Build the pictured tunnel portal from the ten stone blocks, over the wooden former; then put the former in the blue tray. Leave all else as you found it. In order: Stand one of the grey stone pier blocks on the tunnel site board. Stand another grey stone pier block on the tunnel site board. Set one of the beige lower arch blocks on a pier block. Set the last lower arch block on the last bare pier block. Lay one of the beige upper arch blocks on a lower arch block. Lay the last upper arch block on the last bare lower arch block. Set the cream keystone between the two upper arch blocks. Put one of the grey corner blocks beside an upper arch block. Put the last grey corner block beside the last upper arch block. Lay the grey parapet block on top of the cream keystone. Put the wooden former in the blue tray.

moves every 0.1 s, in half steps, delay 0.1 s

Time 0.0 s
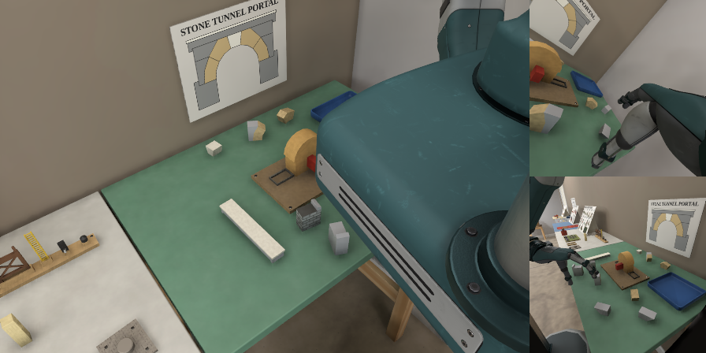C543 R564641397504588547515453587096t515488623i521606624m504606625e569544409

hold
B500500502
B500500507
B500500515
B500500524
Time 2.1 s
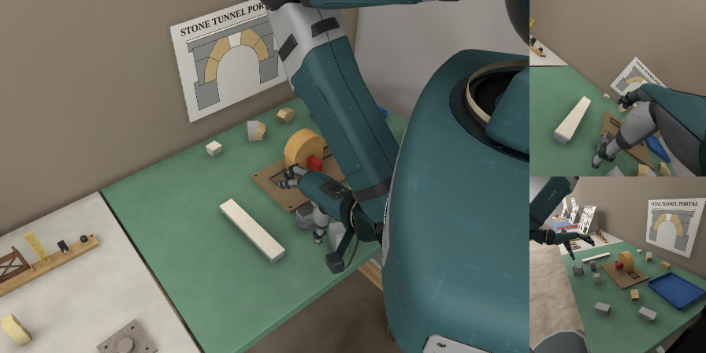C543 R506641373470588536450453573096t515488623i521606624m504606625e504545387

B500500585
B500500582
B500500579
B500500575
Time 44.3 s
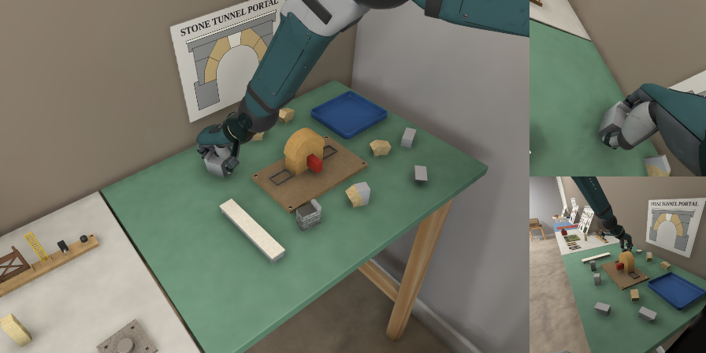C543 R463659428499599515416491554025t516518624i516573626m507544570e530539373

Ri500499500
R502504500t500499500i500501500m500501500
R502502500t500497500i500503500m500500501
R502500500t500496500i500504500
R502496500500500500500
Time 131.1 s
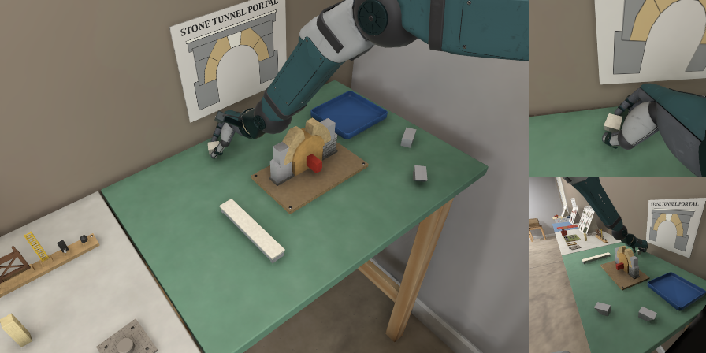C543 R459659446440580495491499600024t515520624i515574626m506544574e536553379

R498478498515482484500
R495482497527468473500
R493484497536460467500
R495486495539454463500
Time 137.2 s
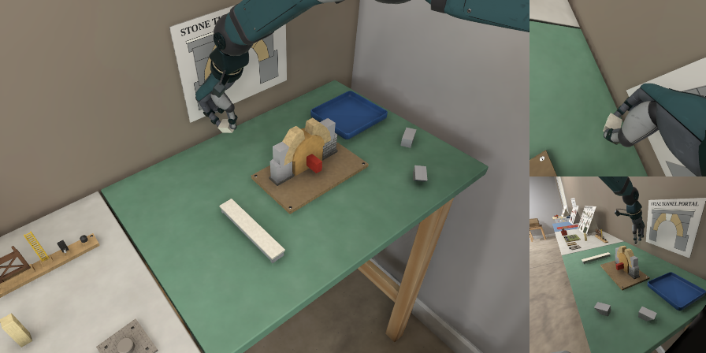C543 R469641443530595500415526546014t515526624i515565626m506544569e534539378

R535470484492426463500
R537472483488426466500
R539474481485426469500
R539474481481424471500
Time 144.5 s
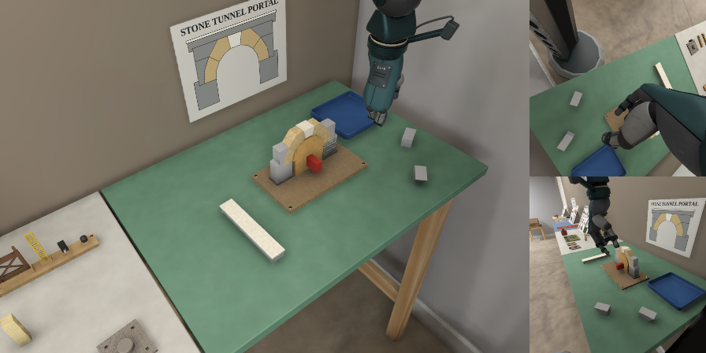C543 R554620420533577554449563442025t515519624i515575625m506543574e567483373

R557526489533566529500
R553542490534564533500
R547554491535562535500
R540568495534560540500
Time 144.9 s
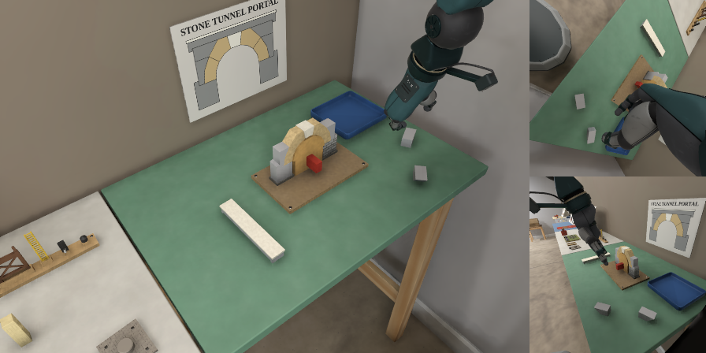C543 R566625418544572554418557491025t515519624i515575625m506543574e573484376

R532582497534558544500
R522592497532550544500
R516594496530540540500
R507576496520524526500
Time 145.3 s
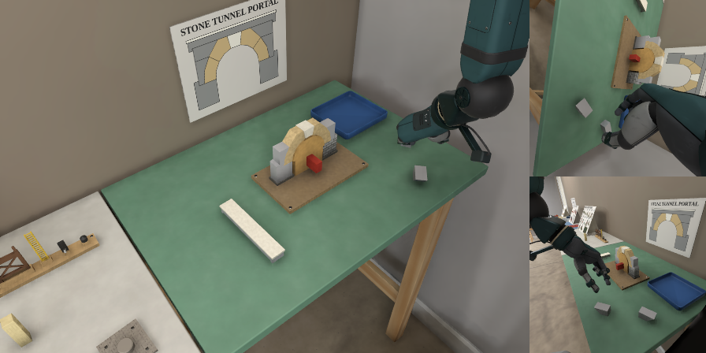C543 R573641417544573552411527538025t515519624i515575625m506543574e574504391

R503554497509510512500
R500528498503502503500
hold
R498502500
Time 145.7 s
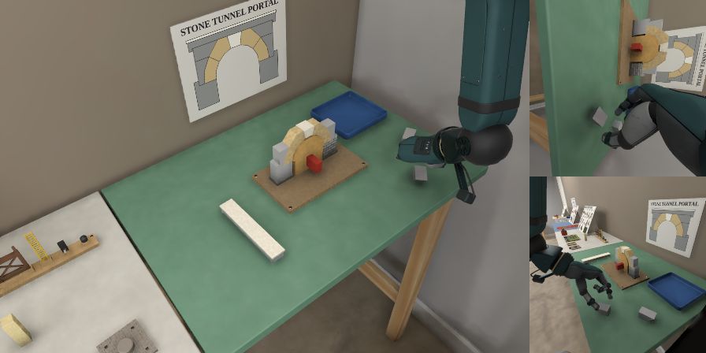C543 R574652417541574553414512550025t515519624i515575625m506543574e573522398

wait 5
R498500500
hold
hold
hold
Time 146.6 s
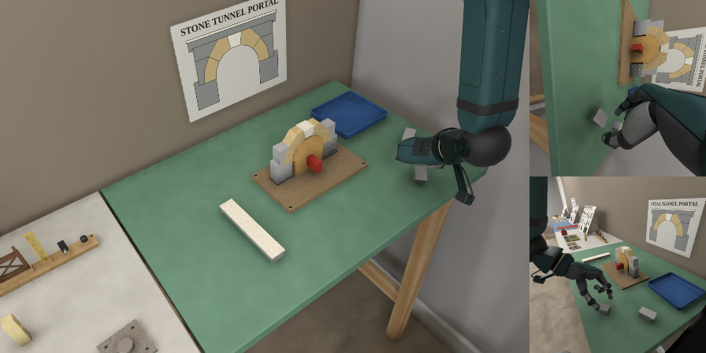C543 R574653417541574553414512549025t515519624i515575625m506543574e573522398

R500514500
R502528500t500505500i500496500
R500532502
R500528500t500505500i500496500
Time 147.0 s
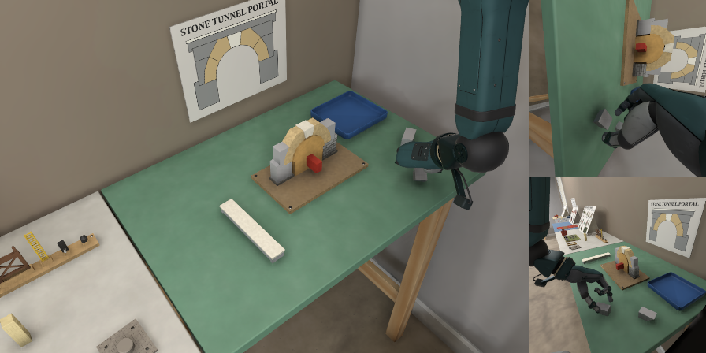C543 R574656417541574553414512549022t515521625i515573625m506543574e573525398

R500518498t500504500i500496500
Rt500504500i500496500
Rt500504500i500496500
R500500500t500505500i500496500
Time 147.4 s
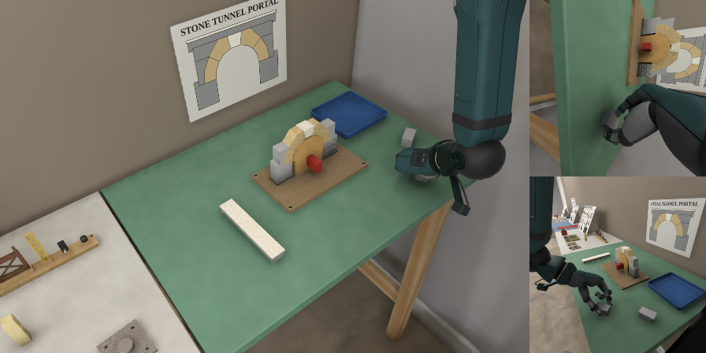C543 R574659417541574553414512549015t516526625i515569625m506543574e573529399

Rt500505500i500496500
Rt499500500i499500500
Rt500503499i500497499m500500499
R500500502495504503500m500500497
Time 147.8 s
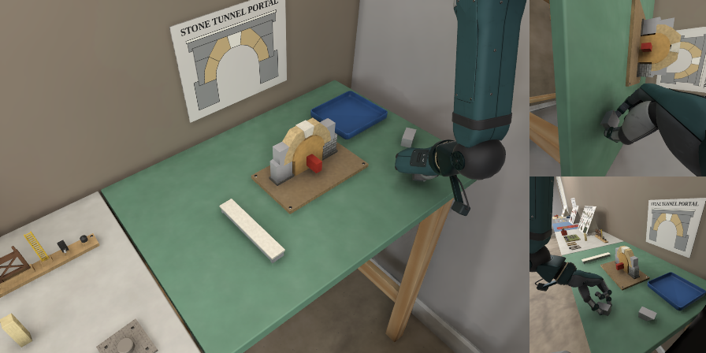C543 R574659417541574553414512549012t515528625i515568626m506543574e573529399

R499500504488512509500t501505499i501495499
R500498508477524517500t500505499m500500497
R502496510468536524500m500500497
R502496510465546528500
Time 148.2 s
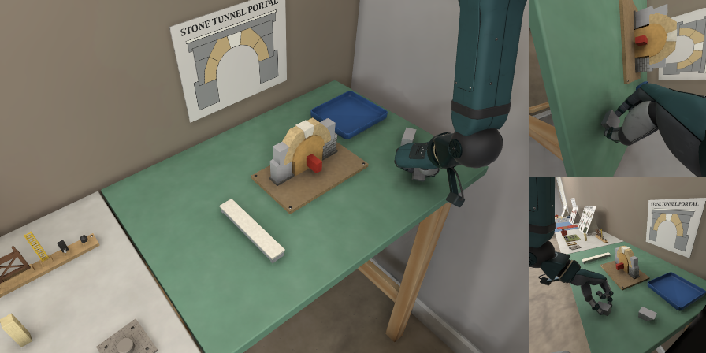C543 R574660417540583539420511558011t515529624i516566625m506543571e574525398

R502496508468550530500m500500498
R504498507472554531500
R506498509476558530500
R508498506480560531500
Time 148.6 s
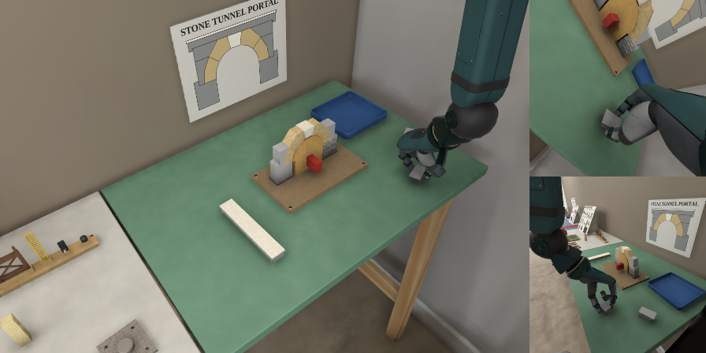C543 R574660418529596506444512582011t515529624i516566625m506543569e577517397

R508498506485560532500
R507500503489560531500
R507500503492554528500
R506500501497540521500
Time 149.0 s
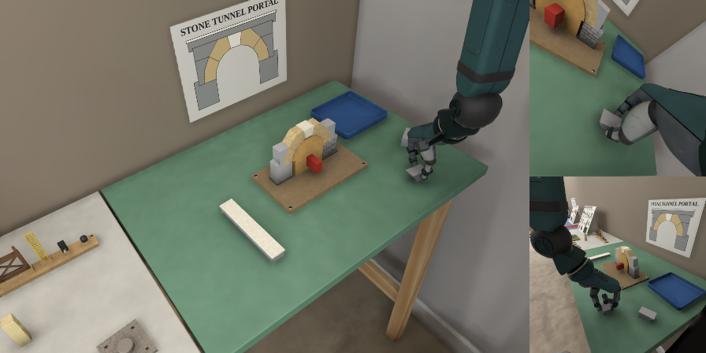C543 R574659418505599488481512597011t515529624i516566625m506543569e581515397

R504502499499526513500
R504506499499514506500
R502508500
R502510500
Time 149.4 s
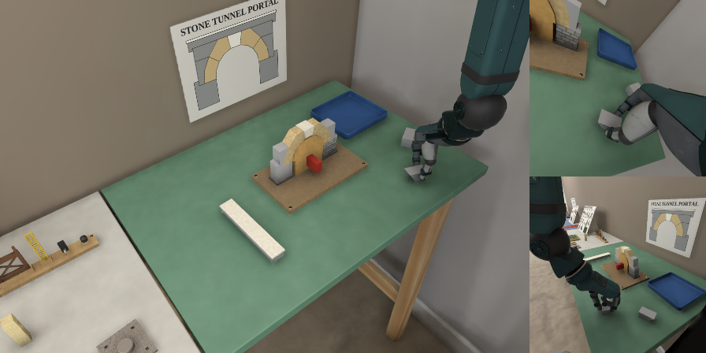C543 R575660418494599487496512599010t515529624i516566625m506543569e582516398

hold
R500488500
R497466503500498500500
R478448511500494500500t502504499
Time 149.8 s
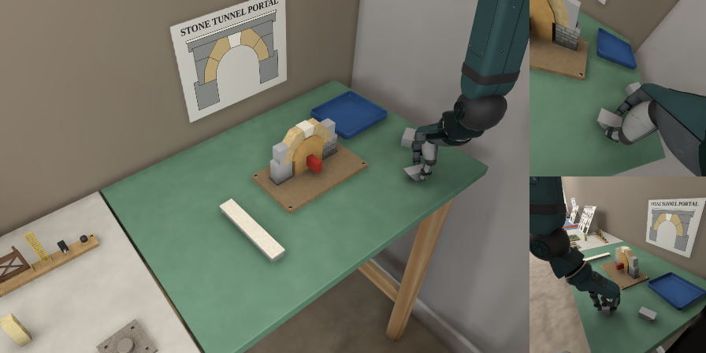C543 R575659418494599487496512599010t515530624i516566625m506543569e583516398

R453438521500488500500
R423436532502482500500
R401440543502478500500
R388444548502476502500
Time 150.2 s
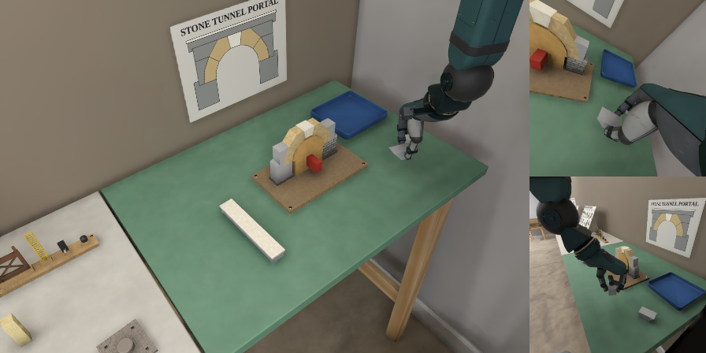C543 R563646423495599488486512598010t517530624i516566625m506543569e578505392

R382446549502478502500
R383448547502480502500
R387450546502480502500
R402460538502484502500t499503499
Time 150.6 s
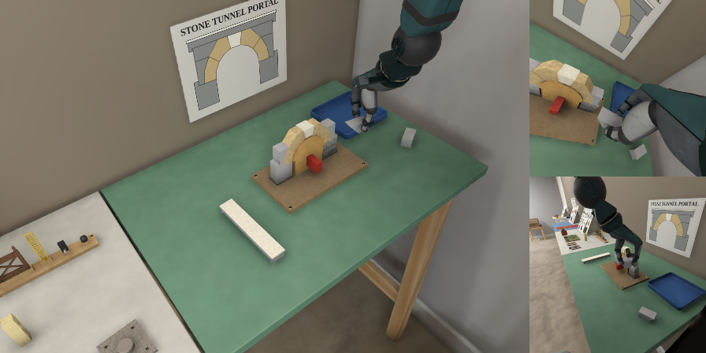C543 R540635434497599488471510595010t517530624i516566625m506543569e567498385

R423472530500488502500
R453490517
R477502507
R490506502
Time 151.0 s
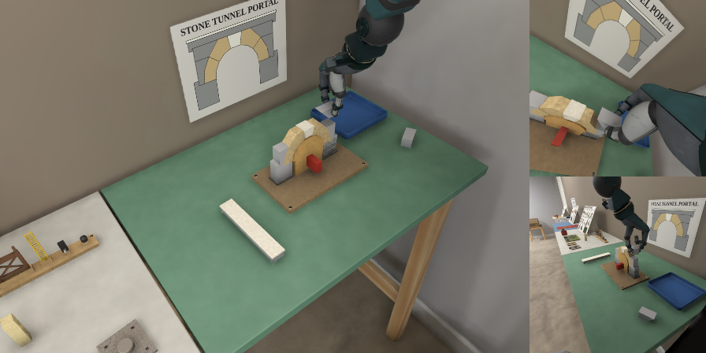C543 R527631439497599488464510593010t516530624i516566625m506543569e561498383

hold
hold
hold
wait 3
R499504496503492497500
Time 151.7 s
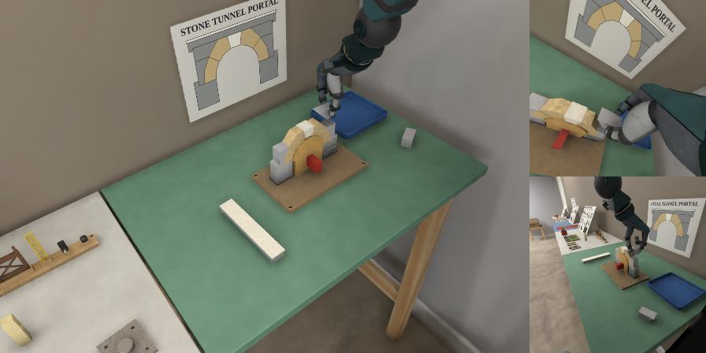C543 R526631439497599489464510593010t516530624i516566625m506543569e560499383

R499510494507486494500
R498512492505486495500
R499512494503490495500
R500510498
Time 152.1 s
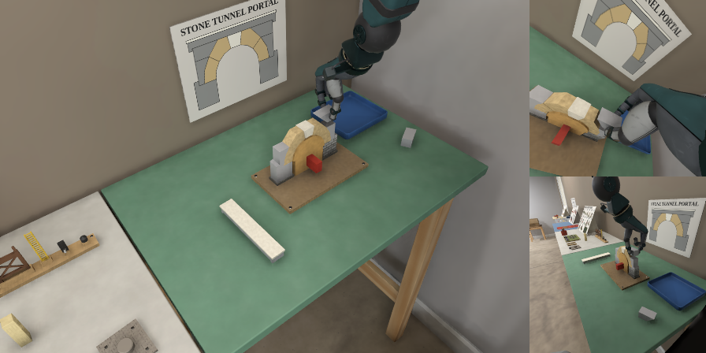C543 R526633438501600492458508590010t516530624i516566625m506543569e560500383

R500510500
R500510500
R502510500
R502506500
